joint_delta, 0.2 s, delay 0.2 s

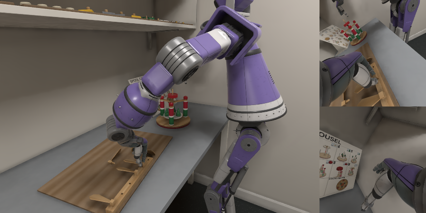R joints -58 144 42 133 44 -107 151, 411 -258 252, 27 -32 -91, 59 -69 42, 96, tips 15 -12 123, 21 106 124, 4 106 125, -13 107 122. L joints 48 85 -83 77 143 -56 -121, 248 463 48, -3 1 -100, -18 98 1, 1, tips 15 -34 124, 16 -57 126, 6 -44 70, -10 -40 62. Torso joints 521. Base. Camera -171 945 501, 52 -79 -33, -84 -54 -4

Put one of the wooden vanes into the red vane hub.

Rt500500500i500500500r500500500 L516547521561474489547499t501489497i502511496m500500495r500499495 B500500500
